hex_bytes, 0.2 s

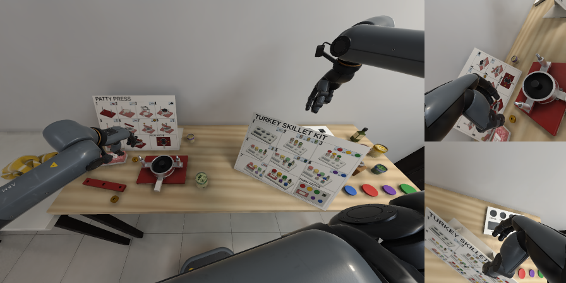R 376 307 444, -20 88 -42, 39 47 79, 60, tips 17 8 123, 27 85 125, 6 85 125, -13 40 66. L -348 443 363, -23 96 14, -38 5 -92, 32, tips 16 -23 123, 26 -71 124, 6 -71 124, -13 -40 67. Base. Camera 644, 0 74 67, 100 0 0

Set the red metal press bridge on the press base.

7A388A8BE8368628775FB800800800800800800800800800800800800800800800800800800AAD800800800800800800800800800800800800800800800
